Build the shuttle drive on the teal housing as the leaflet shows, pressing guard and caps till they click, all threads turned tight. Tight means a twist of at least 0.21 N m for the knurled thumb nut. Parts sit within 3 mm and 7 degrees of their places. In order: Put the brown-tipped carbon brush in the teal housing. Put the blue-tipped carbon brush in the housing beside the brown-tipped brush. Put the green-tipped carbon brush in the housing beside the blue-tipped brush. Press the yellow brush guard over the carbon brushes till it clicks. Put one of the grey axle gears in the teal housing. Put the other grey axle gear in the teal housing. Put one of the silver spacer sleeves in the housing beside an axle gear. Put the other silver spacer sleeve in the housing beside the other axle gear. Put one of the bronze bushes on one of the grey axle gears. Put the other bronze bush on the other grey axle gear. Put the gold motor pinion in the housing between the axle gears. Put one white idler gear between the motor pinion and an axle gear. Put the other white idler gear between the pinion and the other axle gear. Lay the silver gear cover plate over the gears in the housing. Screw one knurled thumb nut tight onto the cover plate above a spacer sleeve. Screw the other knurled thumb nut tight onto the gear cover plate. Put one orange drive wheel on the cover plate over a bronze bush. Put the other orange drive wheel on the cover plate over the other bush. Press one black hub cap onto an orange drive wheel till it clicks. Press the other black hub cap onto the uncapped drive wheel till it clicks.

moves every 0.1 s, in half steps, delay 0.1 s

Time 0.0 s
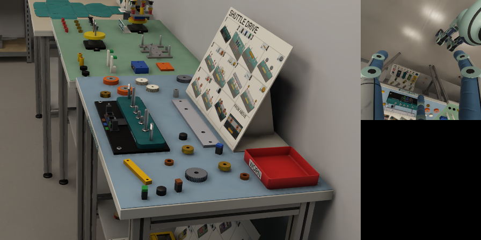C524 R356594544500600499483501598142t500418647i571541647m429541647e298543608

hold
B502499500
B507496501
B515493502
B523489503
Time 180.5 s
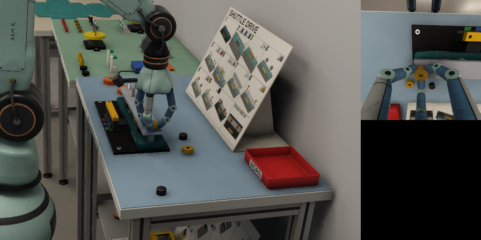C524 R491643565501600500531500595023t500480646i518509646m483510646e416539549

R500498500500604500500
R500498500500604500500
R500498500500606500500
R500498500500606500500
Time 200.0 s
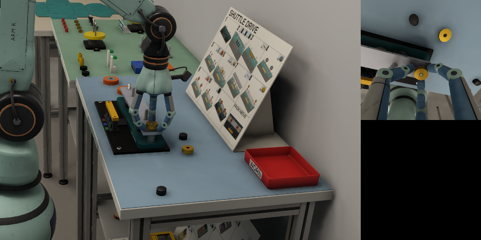C524 R491643565501600499512499401032t500476646i521512647m479513646e417539549

R500500500502396501500
R500500500502396501500
R501500498500396500500
R500500500500396500500
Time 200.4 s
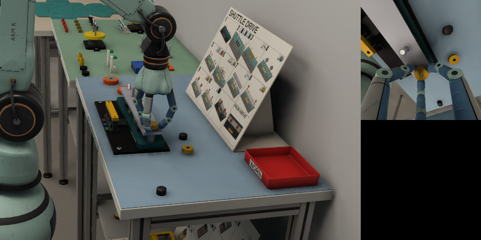C524 R491643565500600500579500439034t500475646i522513647m479513647e417539549

R500500500500396500500t500499501
R500500500500396500500
R500500500500398500500
R500500500500396500500
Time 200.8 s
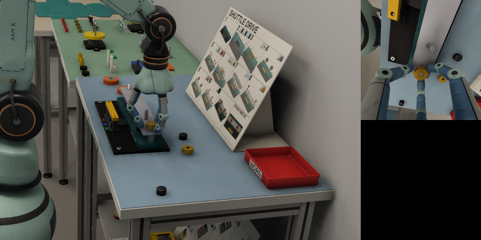C524 R491643565501600499599499514034t500474647i522513647m479513647e417539549

R500500500500396500500
R500500500500398500500
R500500500500396500500
R500500500500396500500
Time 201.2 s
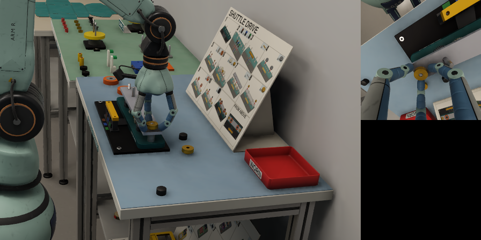C524 R491643565501600500552500585034t500474647i522513647m479513647e416539549

R500500500500396500500
R500500500500396500500
R500500500500396500500
R500500500500398500500
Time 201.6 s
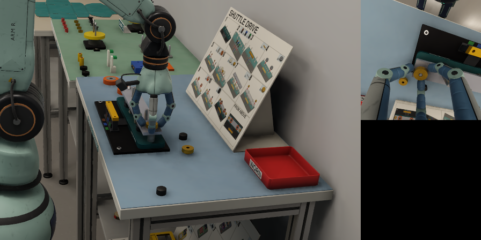C524 R491643565501600500485500599034t500474647i522513647m479513647e416539549

R500500500500396500500
R500500500500396500500
R500500500500394500500
R500500500500420500500
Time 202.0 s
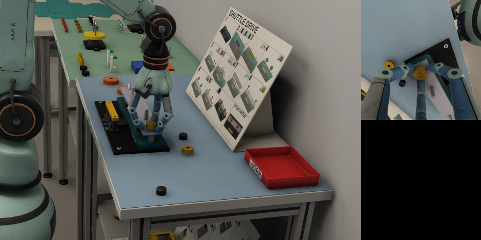C524 R491643565501600500414500552034t500474647i522513647m479513647e417539549

R500500500500460500500
hold
hold
Rt500506500i495497500m504497500
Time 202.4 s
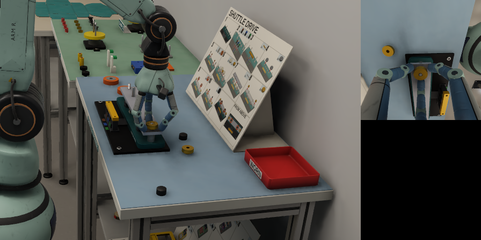C524 R491643565500600500403500526034t500474647i522513647m479513647e417539549

hold
Rt500506500i495497500m504497500
Rt500501499i499499499m504497500
R500500500t500513494i485491492m514492493
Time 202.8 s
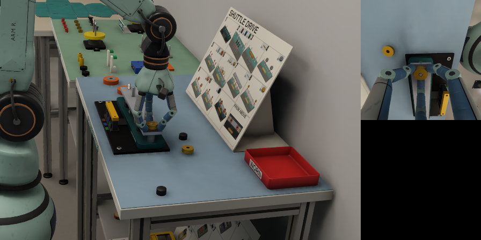C524 R491643565500600500404501526027t500478647i519511647m482511647e417539549

Rt500525487i471483480m528484481
R500500500500508500500t500533479i462478468m537479468
R500498500500546500500t500532480i463479469m535479470
R500498500500588500500
R500498500500606500500
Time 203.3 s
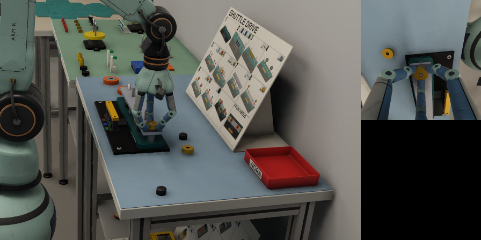C524 R491643565500600500413500548022t500481646i517510646m484510646e417539549

R500498500500610500500t500530481
R500498500500608500500
R499498502500608500500
R499498502500610500500
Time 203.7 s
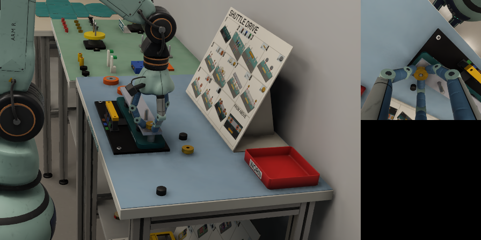C524 R491643565501600500477500597022t500481646i516510646m483510646e417539549

R500498500500608500500
R500498500500608500500
R500498500500610500500
R500496500500610500500
